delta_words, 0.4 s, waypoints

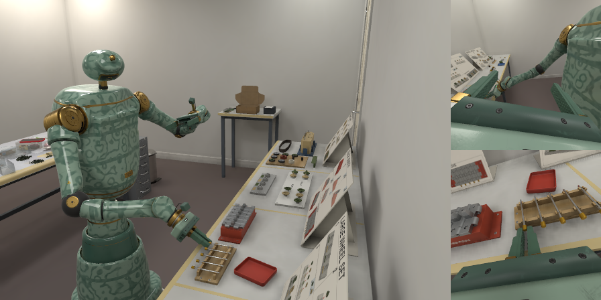R -70 644 1024, 80 53 -28, -33 0 -94, 8. L -209 312 1443, -42 7 -91, -87 25 42, 110. Base. Camera 1469, 0 28 96, 100 1 0

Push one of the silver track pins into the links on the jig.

R up 32 away 12 close 8 L right 0
